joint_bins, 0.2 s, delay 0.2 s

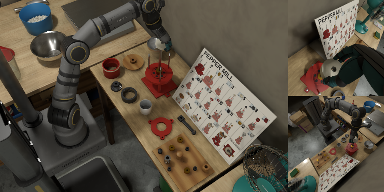R joints -40 29 -47 62 3 82 88, 556 46 298, 21 33 -92, 13 -94 -31, 45, tips 12 9 105, 18 67 105, 3 67 105. Torso joints 571. Base. Camera -2 -683 1183, 31 49 -81, 84 -54 0

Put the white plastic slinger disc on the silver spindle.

111 133 121 133 106 125 138 97 128 128 128 128 128 128 128 128 128 128 128 128 128
